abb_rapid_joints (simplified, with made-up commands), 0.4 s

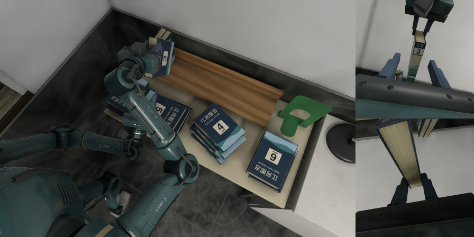R joints 64 11 -45 101 12 -84 39, 615 -22 1176, 90 17 -39, -20 98 -4, 30. L joints 35 1 -75 86 -87 -85 -92, 495 -38 1058, 84 18 51, 20 -98 0, 62. Torso joints 417. Base. Camera 262 -346 1695, 30 23 -92, 48 -88 -7
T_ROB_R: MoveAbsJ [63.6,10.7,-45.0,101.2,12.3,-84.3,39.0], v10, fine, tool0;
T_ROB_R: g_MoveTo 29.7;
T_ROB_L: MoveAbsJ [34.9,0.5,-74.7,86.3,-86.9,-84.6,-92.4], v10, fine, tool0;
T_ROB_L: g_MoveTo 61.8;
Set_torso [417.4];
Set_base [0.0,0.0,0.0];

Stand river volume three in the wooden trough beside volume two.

T_ROB_R: MoveAbsJ [64.0,9.6,-44.5,100.0,12.1,-84.0,39.9], v20, fine, tool0;
T_ROB_R: g_MoveTo 0.0;
T_ROB_L: MoveAbsJ [36.3,-0.2,-74.1,84.3,-86.7,-83.6,-91.8], v40, fine, tool0;
Set_base [-0.1,0.0,0.0];
